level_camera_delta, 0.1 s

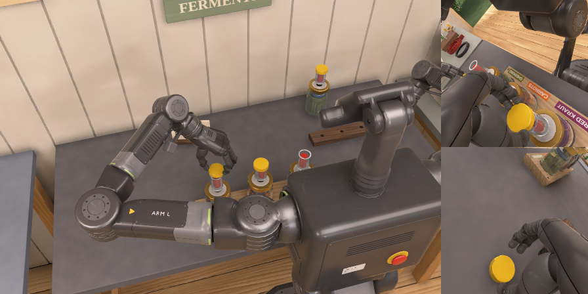R 554 1093 1017, 0 100 -1, -81 -1 -58, 53, tips 15 13 124, 24 80 126, 6 81 125, -10 40 66, -22 40 59. L -56 900 723, 0 100 -1, -99 1 15, 35, tips 15 -22 124, 24 -72 125, 6 -71 125, -10 -43 56, -22 -42 51. Base. Camera 1134, -4 75 66, 100 5 0

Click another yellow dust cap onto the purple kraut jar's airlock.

R501502501500500500501t500500500i500500500m500500500r500500500l500500500 L500500500500500500486t501480495i499511497m500511496r500501500l500500500 B500500500
